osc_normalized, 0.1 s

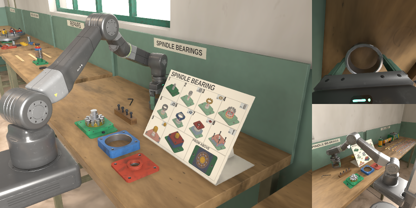R 719 217 29, 0 1 -100, -91 -42 0, 103. Base. Camera -71 -929 576, 52 77 -37, 83 -56 -2

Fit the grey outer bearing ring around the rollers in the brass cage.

[-0.113, 0.000, 0.077, 0.003, -0.004, 0.014, -0.70, 0.000, 0.000, 0.000]
